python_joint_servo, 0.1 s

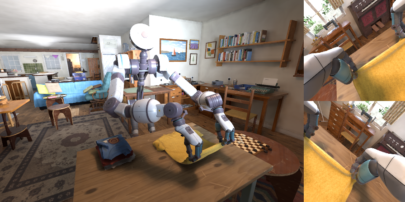R joints 77 15 -53 75 33 -68 26, 887 31 849, -1 0 -100, 95 33 -1, 0, tips 22 55 151, 34 69 154, 6 66 153. L joints 62 36 -34 92 29 -75 35, 835 280 849, -2 0 -100, -100 -10 1, 0, tips 23 -53 151, 29 -71 154, 5 -66 152. Torso joints 471. Base. Camera 1388 -335 1308, -92 30 -27, 31 95 -2
right.servo_j([1.347, 0.265, -0.930, 1.304, 0.582, -1.183, 0.457])
right.gripper.move(0.000)
right.move_thumb(0.022, 0.055, 0.151)
right.move_index(0.034, 0.069, 0.154)
right.move_middle(0.006, 0.066, 0.153)
left.servo_j([1.078, 0.629, -0.598, 1.599, 0.498, -1.316, 0.603])
left.gripper.move(0.000)
left.move_thumb(0.023, -0.053, 0.151)
left.move_index(0.029, -0.071, 0.154)
left.move_middle(0.005, -0.066, 0.152)
torso.move(0.471)
base.move(0.000, 0.000, 0.000)

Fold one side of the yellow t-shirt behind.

right.servo_j([1.349, 0.237, -0.934, 1.236, 0.557, -1.138, 0.455])
right.move_thumb(0.026, 0.082, 0.138)
right.move_index(0.029, 0.048, 0.145)
right.move_middle(0.007, 0.058, 0.149)
left.servo_j([1.086, 0.611, -0.609, 1.540, 0.484, -1.270, 0.591])
left.move_thumb(0.026, -0.082, 0.137)
left.move_index(0.029, -0.049, 0.144)
left.move_middle(0.006, -0.059, 0.149)
